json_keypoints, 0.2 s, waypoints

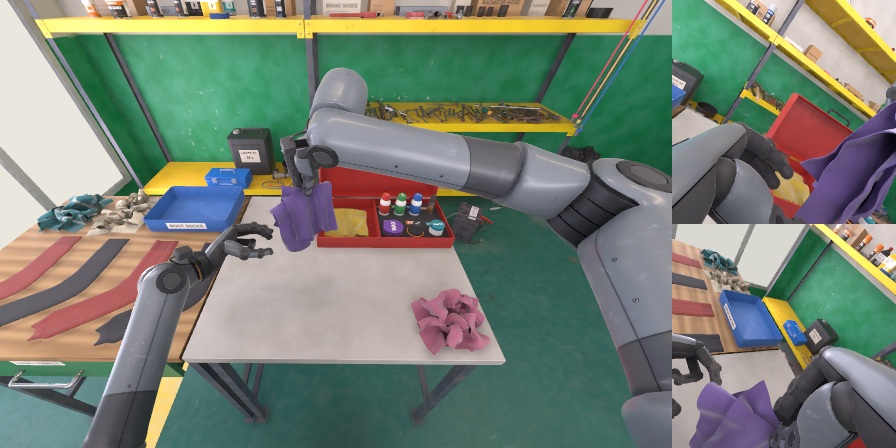R 592 74 1155, 0 2 -100, 80 60 1, 1, tips 13 32 124, 24 48 124, 6 50 126, -14 43 57. L 557 170 1019, 20 -94 -28, -98 -20 -5, 40, tips 17 -18 124, 26 -75 125, 6 -75 125, -13 -40 66. Base. Head 0 42. Camera 134 0 1461, 74 0 -67, 0 -100 0
{"right": {"points": [591.7, 71.8, 1274.8, 583.6, 67.4, 1154.7, 600.2, 79.8, 1154.9], "thumb": [13.3, 31.9, 123.5], "index": [23.6, 48.1, 124.1], "middle": [5.6, 50.3, 125.9], "ring": [-13.5, 42.5, 56.6]}, "left": {"points": [532.4, 282.1, 1053.6, 527.6, 163.8, 1018.0, 586.4, 175.7, 1020.9], "thumb": [17.1, -18.4, 123.6], "index": [26.1, -74.8, 125.0], "middle": [5.6, -75.1, 124.7], "ring": [-13.1, -40.5, 66.4]}, "base": [0.0, 0.0, 0.000], "head": [0.001, 0.734]}

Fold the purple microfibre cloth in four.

{"right": {"points": [590.9, 71.8, 1277.6, 582.9, 66.8, 1157.6, 599.3, 78.4, 1157.7], "thumb": [21.8, 70.1, 106.5], "index": [21.6, 29.2, 114.2], "middle": [5.6, 31.2, 113.8], "ring": [-13.4, 42.4, 56.0]}, "left": {"points": [532.6, 281.8, 1051.5, 528.9, 162.2, 1020.2, 587.7, 175.3, 1021.1], "thumb": [17.1, -18.2, 123.6], "index": [25.8, -74.8, 125.0], "middle": [5.6, -75.2, 124.7], "ring": [-13.3, -40.1, 66.4]}, "base": [-0.1, 0.0, 0.000], "head": [-0.001, 0.734]}
